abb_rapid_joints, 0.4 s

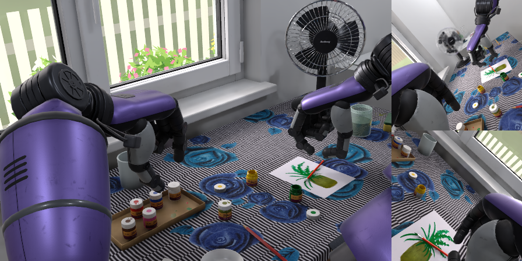R joints 68 50 -82 127 33 -72 67, 664 -201 41, 5 1 -100, 96 27 5, 6, tips 29 59 196, 32 105 198, 10 76 130, -17 70 115, -38 68 104. L joints 33 40 -13 109 87 -78 -37, 701 279 173, 12 -32 -94, -32 89 -34, 34, tips 26 -40 218, 27 -125 219, 11 -76 130, -17 -71 116, -37 -68 104. Torso joints 403. Camera 19 740 610, 72 -57 -40, -64 -77 -5
T_ROB_R: MoveAbsJ [67.9,49.6,-82.1,127.3,32.6,-71.9,66.5], vmax, fine, tool0;
T_ROB_R: g_MoveTo 5.7;
T_ROB_R: Set_thumb [28.9,58.7,195.6];
T_ROB_R: Set_index [31.9,105.4,198.3];
T_ROB_R: Set_middle [9.7,75.8,129.8];
T_ROB_R: Set_ring [-17.1,70.3,115.1];
T_ROB_R: Set_little [-37.6,68.3,104.0];
T_ROB_L: MoveAbsJ [33.1,39.6,-12.6,109.3,87.2,-78.0,-36.6], vmax, fine, tool0;
T_ROB_L: g_MoveTo 33.9;
T_ROB_L: Set_thumb [26.3,-40.1,217.5];
T_ROB_L: Set_index [26.7,-124.6,219.1];
T_ROB_L: Set_middle [11.2,-75.8,129.7];
T_ROB_L: Set_ring [-17.0,-70.6,116.0];
T_ROB_L: Set_little [-37.2,-68.4,104.2];
Set_torso [403.5];

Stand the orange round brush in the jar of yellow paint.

T_ROB_R: MoveAbsJ [67.2,48.4,-83.2,124.3,33.6,-71.0,66.0], vmax, fine, tool0;
T_ROB_R: g_MoveTo 5.3;
T_ROB_R: Set_thumb [28.8,58.8,195.5];
T_ROB_R: Set_index [31.9,105.3,198.2];
T_ROB_R: Set_middle [9.4,75.8,129.8];
T_ROB_R: Set_ring [-17.1,70.3,115.2];
T_ROB_R: Set_little [-37.3,68.4,104.1];
T_ROB_L: MoveAbsJ [33.1,39.6,-12.6,109.2,87.3,-78.0,-36.7], vmax, fine, tool0;
T_ROB_L: g_MoveTo 33.7;
T_ROB_L: Set_thumb [26.5,-39.9,217.5];
T_ROB_L: Set_index [26.3,-124.7,219.1];
T_ROB_L: Set_middle [11.1,-75.9,129.6];
T_ROB_L: Set_ring [-17.1,-70.7,116.1];
T_ROB_L: Set_little [-37.5,-69.1,104.0];
